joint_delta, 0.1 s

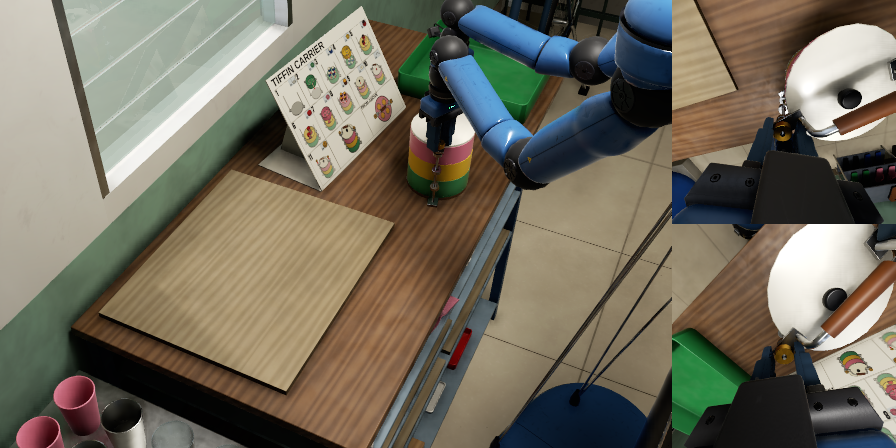R joints -7 42 56 0 -98 -163, 663 -140 1035, 0 0 -100, 17 99 0, 30. L joints -23 30 76 0 -107 13, 569 12 1035, 0 0 -100, -17 -99 0, 30. Torso joints 832. Base. Camera -257 1217 2122, 50 -53 -68, -72 -69 0

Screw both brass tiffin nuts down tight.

R500500500500500501470 L501501499502500499470 B500500500
